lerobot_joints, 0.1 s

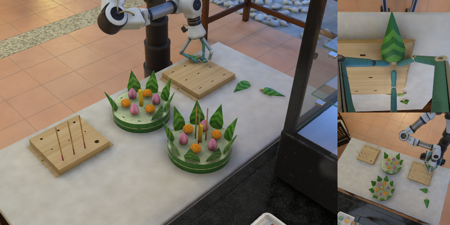R joints 48 41 -94 130 30 -86 32, 402 -67 13, 25 3 -97, 46 87 15, 24, tips 0 -20 167, 15 9 167, -15 9 167. Torso joints 458. Base. Camera 1557 -1275 1056, -59 51 -62, 66 75 -1
{"j1.pos": 48.3, "j2.pos": 41.0, "j3.pos": -94.3, "j4.pos": 130.4, "j5.pos": 30.4, "j6.pos": -86.1, "j7.pos": 31.5, "grip.pos": 13, "thumb_x.pos": 0.0, "thumb_y.pos": -19.7, "thumb_z.pos": 167.1, "index_x.pos": 15.1, "index_y.pos": 8.7, "index_z.pos": 167.2, "middle_x.pos": -15.0, "middle_y.pos": 8.7, "middle_z.pos": 167.0, "t1.pos": 457.8, "forward.pos": 0.0, "left.pos": 0.0, "turn_left.pos": 0.0}

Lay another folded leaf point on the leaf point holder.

{"j1.pos": 50.0, "j2.pos": 40.8, "j3.pos": -92.8, "j4.pos": 131.0, "j5.pos": 33.1, "j6.pos": -87.2, "j7.pos": 31.0, "grip.pos": 12, "thumb_x.pos": 0.0, "thumb_y.pos": -18.2, "thumb_z.pos": 166.6, "index_x.pos": 12.6, "index_y.pos": 7.7, "index_z.pos": 166.2, "middle_x.pos": -12.5, "middle_y.pos": 7.7, "middle_z.pos": 166.0, "t1.pos": 457.7, "forward.pos": -0.2, "left.pos": 0.0, "turn_left.pos": 0.0}
